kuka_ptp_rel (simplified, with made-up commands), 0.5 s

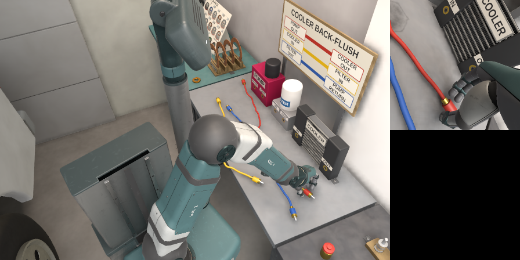R joints -84 22 125 -8 -19, 112 511 787, 20 8 -98, -15 99 4, 29, tips 15 25 125, 21 70 126, 4 68 126. Torso joints 482. Base. Camera 404 -66 1696, -61 35 -71, 58 81 -10

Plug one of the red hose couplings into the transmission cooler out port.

PTP_REL {A1 -0.02, A2 0.73, A3 0.01, A4 -0.70, A5 0.02}
GRIP(11.1)
SET_thumb({thumb_x -0.4, thumb_y 6.1, thumb_z 0.2})
SET_index({index_x 0.0, index_y -8.9, index_z 0.1})
SET_middle({middle_x 0.0, middle_y -8.8, middle_z 0.2})
